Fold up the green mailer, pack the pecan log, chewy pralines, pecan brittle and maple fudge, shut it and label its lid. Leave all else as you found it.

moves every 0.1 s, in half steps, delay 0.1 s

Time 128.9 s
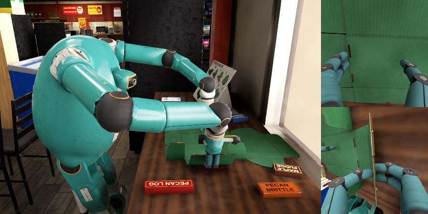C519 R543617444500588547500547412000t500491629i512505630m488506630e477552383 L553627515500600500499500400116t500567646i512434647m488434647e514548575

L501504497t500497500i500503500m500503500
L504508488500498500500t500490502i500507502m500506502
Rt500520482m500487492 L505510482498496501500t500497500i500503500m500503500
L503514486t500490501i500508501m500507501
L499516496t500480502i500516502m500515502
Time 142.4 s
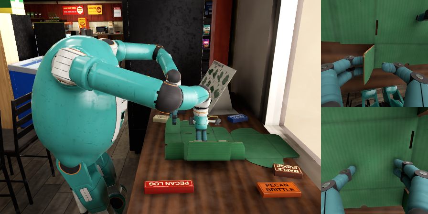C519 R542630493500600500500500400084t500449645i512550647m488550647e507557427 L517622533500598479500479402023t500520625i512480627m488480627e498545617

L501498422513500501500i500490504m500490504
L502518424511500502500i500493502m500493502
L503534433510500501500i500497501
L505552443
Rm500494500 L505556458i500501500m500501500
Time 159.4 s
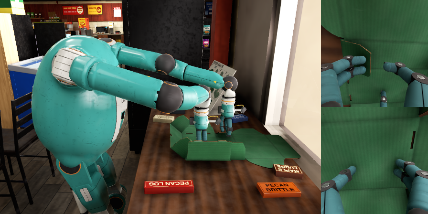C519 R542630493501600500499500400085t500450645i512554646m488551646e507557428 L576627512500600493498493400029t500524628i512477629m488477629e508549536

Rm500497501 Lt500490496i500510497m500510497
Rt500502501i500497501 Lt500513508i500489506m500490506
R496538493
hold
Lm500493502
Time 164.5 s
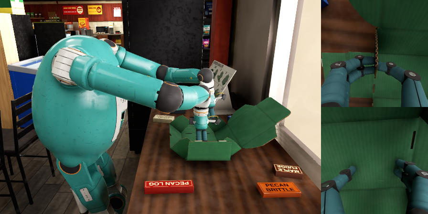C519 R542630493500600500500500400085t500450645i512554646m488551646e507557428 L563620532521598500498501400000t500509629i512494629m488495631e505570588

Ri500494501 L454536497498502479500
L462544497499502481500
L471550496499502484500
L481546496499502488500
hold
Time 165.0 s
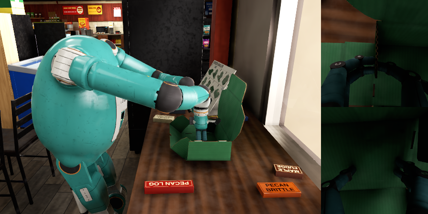C519 R542630493501600500500500400085t500450645i512554646m488551646e507557428 L554627532541591499499500400000t500509629i512494629m488495631e496579597

Li500516492m500517486
Ri500495501 L502514496
hold
R498526494t500503501m500496501
R498510494t500500501i500497501m500498501
R497486495t500507497i500491500m500490496
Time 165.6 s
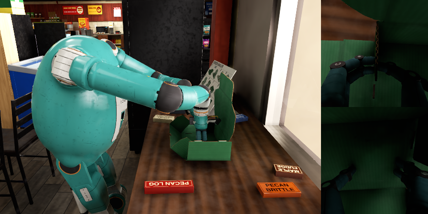C519 R542630493500600500500500400085t500450645i512553646m488550646e507557427 L553628532542591499499500400000t500509629i512494629m488495631e495581598

R496460498t500511493i500488495m500487491
R496438501i500488493m500486487
R490434499t500507492i500486485m500488488
R488434496t500512490i500488488m500489493
R485434496i500490492m500490497 Li500515492m500518485
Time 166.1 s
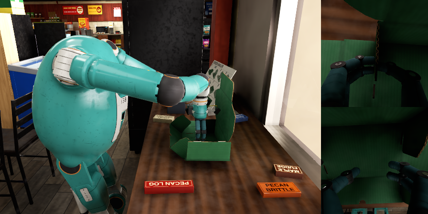C519 R540616492501600500499500400054t500462637i512534636m488531632e508550425 L554628531542591499498500400000t500509629i512494629m488495631e495580598

R479448487500500500500i500491497m500494499
R469470472500500493500t500503498i500494499m500496499
R466490460499500488500t500503500
R466498453498500487500t500495503i500499500
R470502452499500488500t500504500i500499500
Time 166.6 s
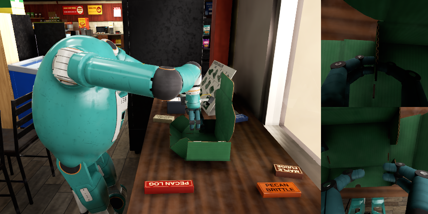C519 R533606485508600500499500400034t500472630i512524631m488523630e506543416 L554628531542591499498500400000t500509629i512494629m488495631e495580598

R475508452501500490500
R483518453499500491500
R490530456498500494500
R496538469t500504500i500495500m500495500
R499542484500500500500t500504500
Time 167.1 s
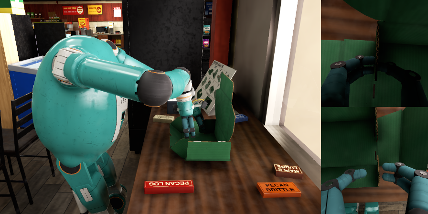C519 R528609473517599499499499400030t500476630i512523630m488523630e498543402 L554628531542591499498500400000t500509629i512494629m488495631e495580598

R501544497t500504500i500495500m500495500
R500544500t500503500i500496500m500496500
R500536500t500503500 Lt500482487m500519484
Rt500503499
Rt500503498i500496499m500496499
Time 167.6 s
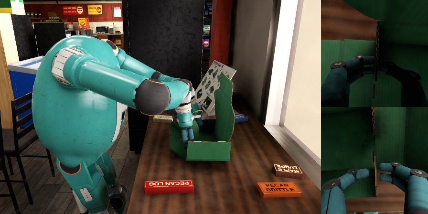C519 R528619472517599500499500400019t500481630i512517630m488516630e497549401 L554628531542591499498500400000t500509629i512494629m488495631e495580598

Rt500502500i500497500m500497500
Rt500504500i500495500m500496500
Ri500496501m500496501
Rt500504500i500495500m500496500
Rt500504500i500495500m500495500
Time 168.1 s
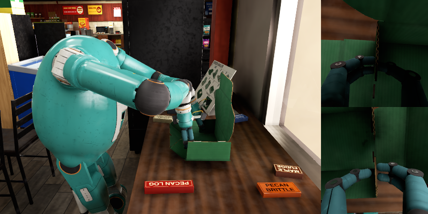C519 R528619472517599500499500400009t500486629i512511631m488512631e497549401 L554628531542591499498500400000t500509629i512494629m488495631e495580598

Rt500504500i500495500m500495500
Rt500504500i500495500m500495500
Rt500504500i500496500m500496500
Rt500504497i500497497m500497497 Li500514493m500519483
Rt500511491i500491493m500491493
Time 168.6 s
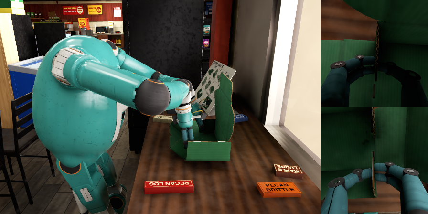C519 R528619472517599500499500400000t500490630i512506631m488507631e497549401 L554628531542591499498500400000t500509629i512494629m488495631e495580598

Rt500517485i500486489m500485489
Rt500517486i500485490
Rt500518487i500484490m500484490
hold
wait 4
R506502501 Lm500519482
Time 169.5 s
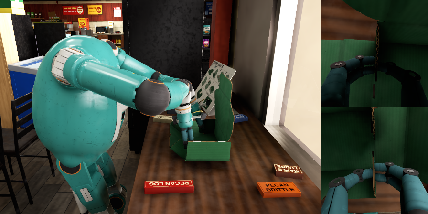C519 R528619472517599499499499400000t500491629i512506630m488506630e497549401 L553629531542591499498500400000t500509629i512494629m488495631e495580598

R523510502501500509500
R542518501501500516500
R549528498502500521500
R548536499502500521500 L500512500501502502500
R536540500501502516500 L500512500501502490500
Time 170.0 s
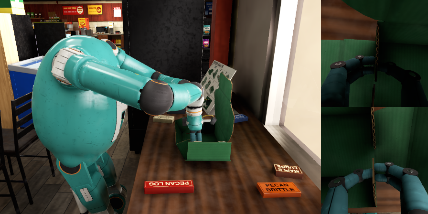C519 R536623472504600500500500400000t500491629i512506631m488506629e499550405 L554629531542591499498500400000t500509629i512494629m488495631e495580598

R524538500501502512500i500483487m500484491 L497512499500500476500
R513526501 L497510499500500468500
L499506498500500468500
L501504497499500474500e503486515
L499504496498500479500t500483488i500515491m500520482e529446514
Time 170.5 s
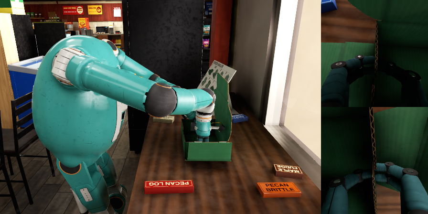C519 R540628472496600500500500400000t500491629i512506631m488507629e502554411 L554629531562578499499500400000t500509629i512494631m488494630e491584601

L498504487498502482500e557406503
L499504496499502484500e565384490
L501504504501500490500i500516488m500519483e544418490
R500508500500502500500
Ri500483486m500485492
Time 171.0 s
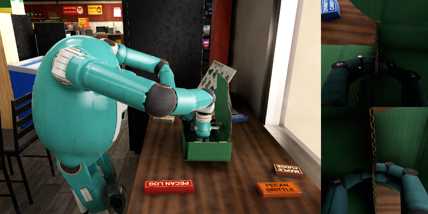C519 R540628472496600500500500400000t500491629i512506631m488506629e501554411 L554629531572570500499500400000t500509629i512494632m488495630e503563601

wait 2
L500504500t500484490i500515489m500518486
L500508500t500486492i500513491m500516488
L500514500t500488493i500512491m500515489
L500520500t500489494i500511492m500514490
L500526500t500490495i500510492m500513491
L498528501t500489493m500510496
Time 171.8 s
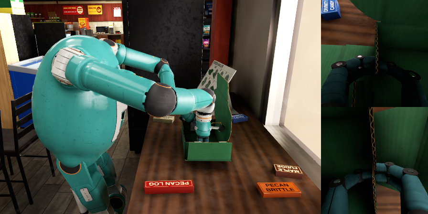C519 R540628472496600500499500400000t500491629i512506631m488506629e501554411 L554629531572569499499500400000t500510629i512494632m488495629e503563601

Ri500482485m500485493 L498530501i500509493
Li500509494
Lt500490494m500510496
hold
Li500509495
R503502501500500500500 Le514474486
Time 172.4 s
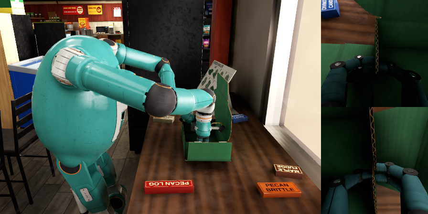C519 R540628472496600500499500400000t500491629i512506631m488507629e502554411 L554631531572569499499500400000t500509628i512494630m488494630e504562600

hold
L498518501
hold
R503502501500500500500
hold
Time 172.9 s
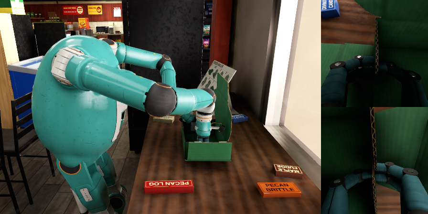C519 R540628472495600500500500400000t500491629i512506631m488506630e502554411 L554631531572569500499500400000t500509628i512494630m488494630e506557598

R503502501
hold
Rt500517487i500483487m500486494
Rt500509494i500491493m500493497 L498520501
Rt500499500i500499500m500499500 L498524501
Rt500498500i500502500m500501500 L498528501e499508496
Rt500497500i500503500m500503500 L498530501e503506493
Rt500497500i500504500m500504500 L498530501e503506493
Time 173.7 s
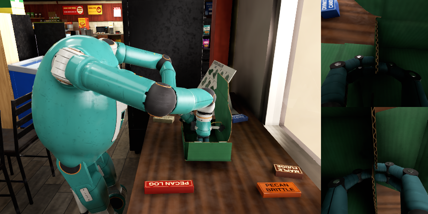C519 R540628472495600500500500400000t500490629i512507632m488507630e502553411 L554631531572569500500500400000t500509628i512494630m488494630e506557598

Rt500491501i500510499m500510500 L498530501e499510496
Rt500490500i500512499m500511500 L498530501500502500500e498512497
Rt500493500
Ri500505500
hold
